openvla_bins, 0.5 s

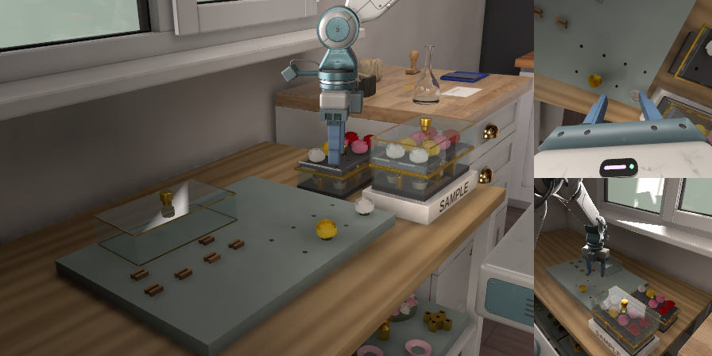R 129 -48 1023, 3 94 35, 24 -34 91, 56. Base. Camera 480, -4 -94 -35

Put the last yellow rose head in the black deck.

112 186 93 128 146 134 131 128 128 128
